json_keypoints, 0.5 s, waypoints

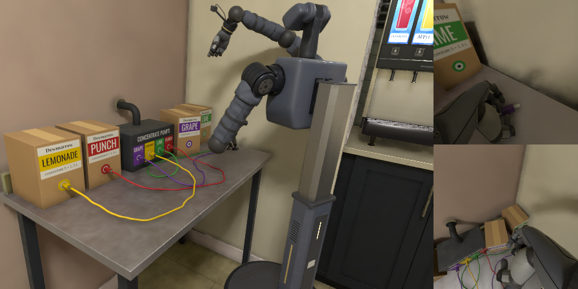R 452 228 544, -8 54 -84, 89 -34 -30, 16, tips 16 25 106, 17 68 108, 6 43 74, -10 40 66, -22 39 60. L 528 -36 9, 1 -46 -89, -100 2 -2, 16, tips 17 -25 106, 17 -69 108, 6 -43 74, -10 -40 66, -21 -39 60. Base. Camera -729 903 523, 80 -52 -30, -52 -85 8
{"right": {"points": [461.5, 163.3, 644.3, 436.4, 234.1, 549.1, 468.1, 222.1, 538.4], "thumb": [16.4, 25.4, 105.9], "index": [17.1, 68.4, 107.7], "middle": [6.5, 43.5, 74.1], "ring": [-10.2, 40.2, 65.8], "little": [-21.7, 39.4, 59.6]}, "left": {"points": [527.0, 19.2, 115.6, 510.4, -35.6, 8.7, 546.1, -36.3, 9.5], "thumb": [16.7, -25.2, 106.0], "index": [17.0, -68.6, 107.9], "middle": [6.4, -43.3, 73.9], "ring": [-9.9, -39.5, 65.6], "little": [-21.5, -38.8, 59.6]}, "base": [0.0, 0.0, 0.000]}

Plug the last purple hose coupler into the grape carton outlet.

{"right": {"points": [464.7, 163.6, 643.5, 439.6, 234.3, 548.2, 471.0, 222.3, 537.6], "thumb": [16.1, 25.3, 105.9], "index": [17.0, 68.8, 107.3], "middle": [6.5, 43.5, 74.2], "ring": [-10.3, 40.1, 65.7], "little": [-21.2, 39.4, 59.4]}, "left": {"points": [521.7, 1.4, 117.2, 501.9, -32.3, 2.3, 537.9, -33.8, 2.2], "thumb": [16.8, -24.8, 105.8], "index": [16.6, -68.8, 107.7], "middle": [6.4, -43.3, 74.0], "ring": [-9.8, -40.8, 67.1], "little": [-21.0, -38.9, 59.1]}}
